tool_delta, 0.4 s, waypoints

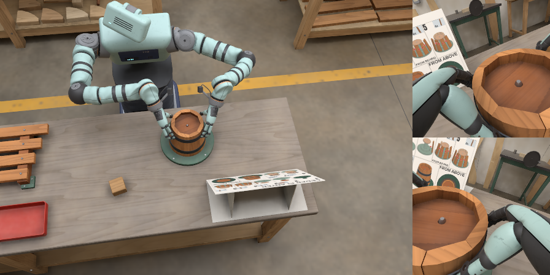R -82 1414 759, 49 87 6, 4 4 -100, 81, tips 12 -11 103, 18 91 103, 4 89 105. L 40 1414 771, -48 87 -4, -15 -4 99, 81, tips 9 12 102, 18 -93 102, 4 -89 105. Base. Camera 2381, 4 89 45, 100 -4 0

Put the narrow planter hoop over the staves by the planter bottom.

R502499512501500501493t519521503i503490503m500500500 L505501512500501501495t517495501i505520505m500500500
